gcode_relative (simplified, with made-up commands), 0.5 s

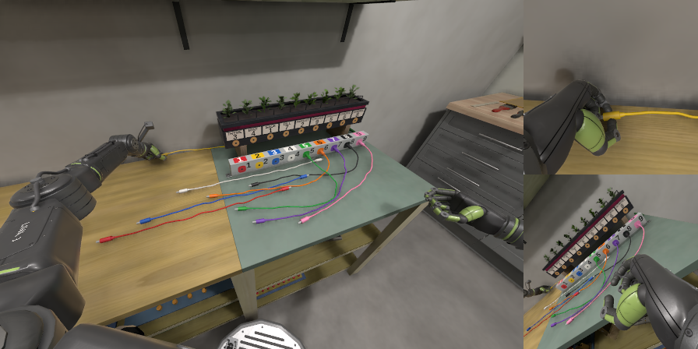R 488 -372 117, -3 98 -21, 100 2 -1, 8, tips 17 30 106, 18 64 107, 6 44 74, -10 40 66, -22 39 60. L 654 586 14, 39 -34 -86, -58 -81 5, 2, tips 18 -34 106, 18 -58 107, 6 -45 63, -10 -43 56, -22 -42 51. Base. Camera 104 16 504, 72 15 -68, 20 -98 0

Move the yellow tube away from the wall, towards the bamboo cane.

T1 G91 G1 X0.0 Y1.7 Z0.6 A0.0 B0.0 C0.0 S8.7
T2 G91 G1 X0.0 Y1.4 Z-1.0 A-0.1 B0.0 C0.0 S0.0
M100 (base) 1.0 -8.0 1.6
